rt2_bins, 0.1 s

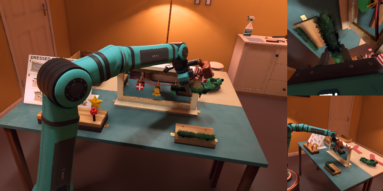R 680 -443 233, 19 -38 -90, 98 3 19, 36. Base. Camera -316 -377 739, 85 14 -50, 19 -98 5

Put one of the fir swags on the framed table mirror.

0 136 136 143 128 128 128 195 128 128 128
